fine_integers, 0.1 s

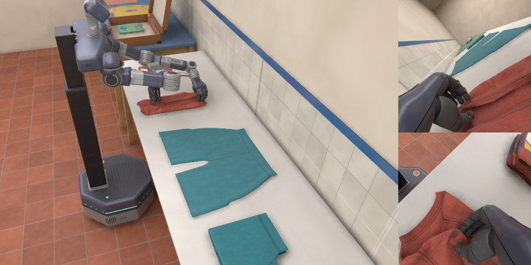R 320 -17 31, 1 -47 -88, -1 88 -47, 21, tips 15 29 124, 21 65 125, 4 65 125, -13 65 122, -28 68 110. L 602 -69 26, 0 -47 -88, -2 88 -47, 21, tips 15 -29 124, 21 -65 125, 4 -65 125, -13 -65 122, -28 -68 109. Base. Camera -24 -1840 1226, 26 74 -62, 95 -33 1
31985,-1676,3089,-195,30466,-7533,2109,1483,2882,12428,2097,6492,12530,372,6490,12525,-1298,6523,12174,-2766,6761,10953,60239,-6891,2607,320,-30495,7536,2112,1459,-2886,12427,2106,-6489,12518,364,-6507,12537,-1266,-6534,12150,-2780,-6750,10913,0,0,0

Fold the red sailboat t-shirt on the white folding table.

31896,-584,3533,-196,30468,-7531,2280,1496,2860,12432,2096,6553,12530,374,6522,12523,-1298,6634,12173,-2757,6731,10951,60256,-5998,2935,328,-30494,7545,2369,1461,-2762,12430,2106,-6588,12517,365,-6568,12536,-1264,-6562,12148,-2705,-6774,10911,16,-19,-1
